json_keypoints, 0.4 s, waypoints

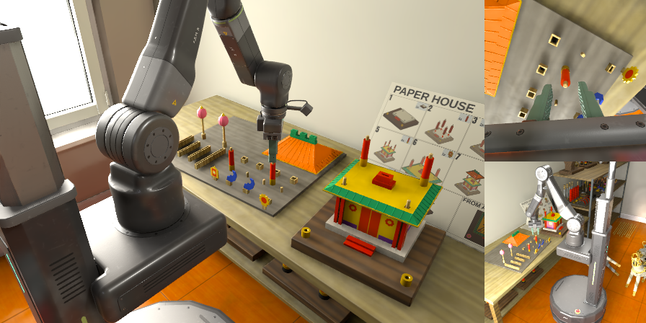R 461 -7 112, 0 0 -100, -82 -58 0, 36. Base. Camera -261 -605 651, 61 61 -52, 70 -72 -2
{"arm": {"points": [461.0, -7.1, 232.0, 483.7, 8.9, 112.0, 437.9, -23.5, 112.1]}, "base": [0.0, 0.0, 0.000]}

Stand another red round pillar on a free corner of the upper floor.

{"arm": {"points": [460.2, -7.2, 172.1, 483.5, 8.9, 52.1, 437.6, -23.6, 52.0]}}
